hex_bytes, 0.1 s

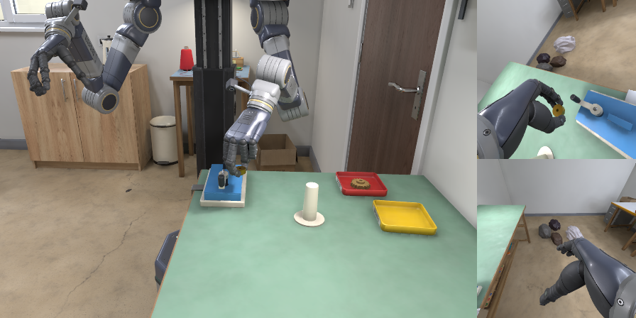R -420 179 904, 47 83 -31, -47 -7 -88, 96, tips 15 -12 123, 21 106 124, 4 106 125, -13 107 122, -28 104 102. L 3 346 780, 0 100 -1, 59 0 81, 20, tips 15 -27 124, 24 -61 126, 6 -63 125, -9 -41 58, -21 -40 52. Base. Camera 459, 0 38 92, 100 -1 0

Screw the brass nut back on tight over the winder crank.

8008008008008008000008008008008008008008008008008008008008008008008DF8487D77FC807861F3B8008008008008008008008008007F47FA7F9800800800800800800
